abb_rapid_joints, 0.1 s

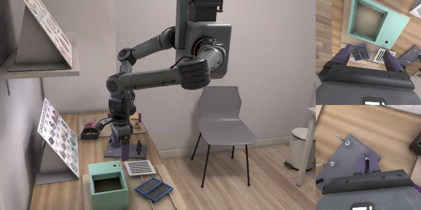R joints 65 30 -119 99 -12 -42 -80, 453 -51 852, 49 30 -82, 52 -86 0, 12. L joints 93 61 -107 103 -76 -2 -39, 455 370 1038, 0 0 -100, 17 -99 0, 94. Torso joints 631. Base. Camera 582 1425 1653, -24 -90 -36, -97 24 2
T_ROB_R: MoveAbsJ [64.6,30.1,-118.7,99.0,-11.6,-41.5,-79.6], vmax, fine, tool0;
T_ROB_R: g_MoveTo 12.3;
T_ROB_L: MoveAbsJ [92.9,61.3,-106.6,102.6,-75.8,-1.8,-39.2], vmax, fine, tool0;
T_ROB_L: g_MoveTo 94.0;
Set_torso [631.3];
Set_base [0.0,0.0,0.0];

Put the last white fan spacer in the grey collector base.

T_ROB_R: g_MoveTo 24.3;
Set_base [-0.1,0.1,0.0];
